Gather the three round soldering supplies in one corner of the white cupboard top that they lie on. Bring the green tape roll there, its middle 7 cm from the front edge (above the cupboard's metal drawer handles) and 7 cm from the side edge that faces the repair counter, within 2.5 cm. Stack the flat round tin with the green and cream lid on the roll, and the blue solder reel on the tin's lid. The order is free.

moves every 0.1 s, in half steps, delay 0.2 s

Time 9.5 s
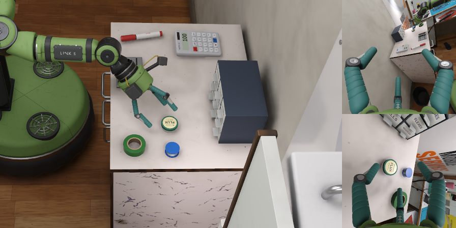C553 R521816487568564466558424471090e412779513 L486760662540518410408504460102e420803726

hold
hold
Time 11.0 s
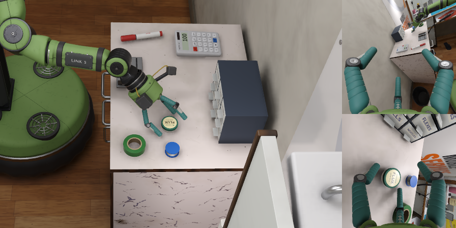C553 R528824485569564466557423472090e420783518 L486760662540518410408504460102e420803726

hold
R500502500
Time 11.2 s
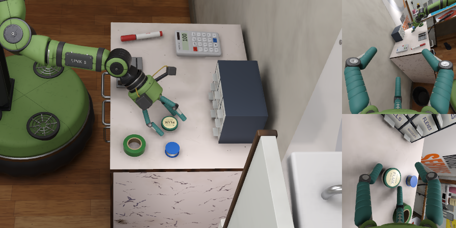C553 R528824485569564466557423472069e420783518 L486760662540518410408504460102e420803726

hold
hold
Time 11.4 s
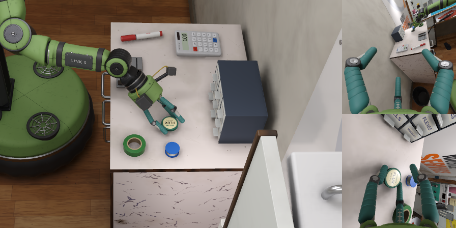C553 R528824485569564466557423472057e420783518 L486760662540518410408504460102e420803726

R500502500500500502504
hold
hold
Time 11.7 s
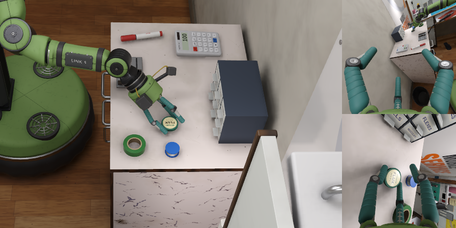C553 R528824485569564466557423472057e420783518 L486760662540518410408504460102e420803726

R500502500500500500500
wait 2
R500480500500502500500e498486492
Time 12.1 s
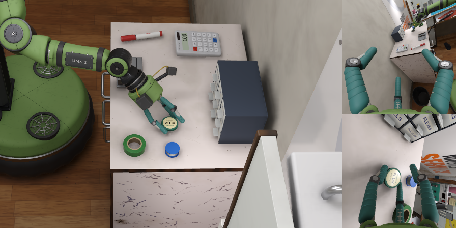C553 R528824485569564466558423472057e420783518 L486760662540518410408504460102e420803726

R498458498500506500500
R484430486500510500500
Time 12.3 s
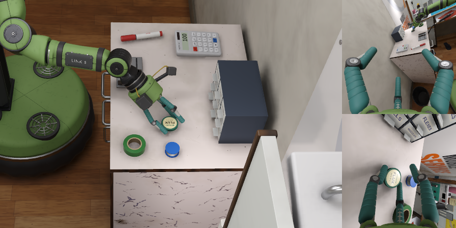C553 R528824485569564466558423472057e420783518 L486760662540518410408504460102e420803726

R464422472500512500500
R436440450500514500500
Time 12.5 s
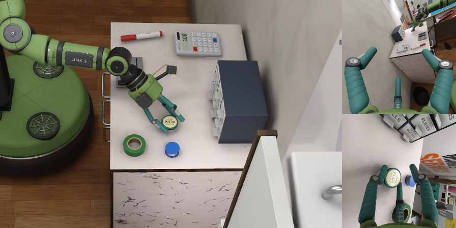C553 R528823485569564466558423471057e420782517 L486760662540518410408504460102e420803726

R416464436500514500500
R408492428500514500500
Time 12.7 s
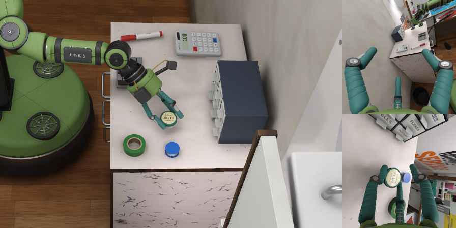C553 R525815483567564463556423469057e418779515 L486760662540518410408504460102e420803725

R412504432500512500500
R426514442500512500500e446498496
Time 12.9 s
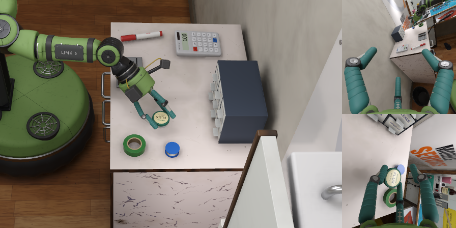C553 R519811478565564460555423466057e412776512 L486760662540518410408504460102e420803725

R444516456500510500500
R468512474
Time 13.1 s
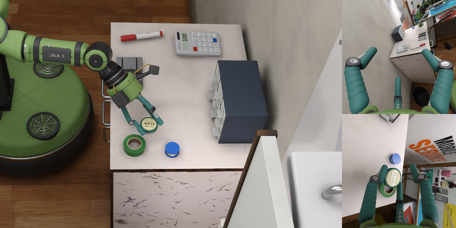C553 R511811471564564458553423464057e406774511 L486760662540518410408504460102e420803726

R486506488
hold
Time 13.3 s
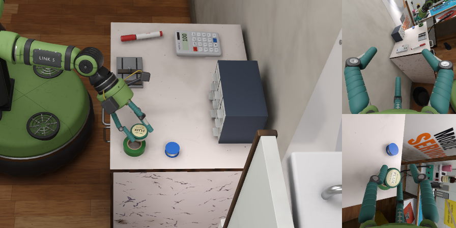C553 R506812468563564457553423463057e402774511 L486760662540518410408504460102e420803726

hold
hold
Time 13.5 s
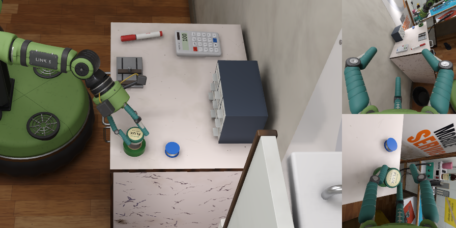C553 R503813466562564455552423462057e401775511 L486760662540518410408504460102e420803726

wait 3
R502500502
hold
hold
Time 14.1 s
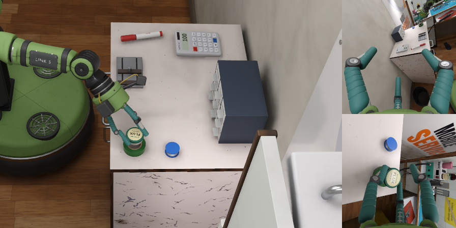C553 R503813466562564455552423462057e401775511 L486760662540518410408504460102e420803726

hold
R500512500
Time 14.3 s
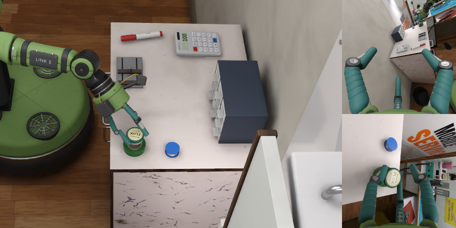C553 R504814466562564455552423462057e401775511 L486760662540518410408504460102e420803726

R500524500
R498532500
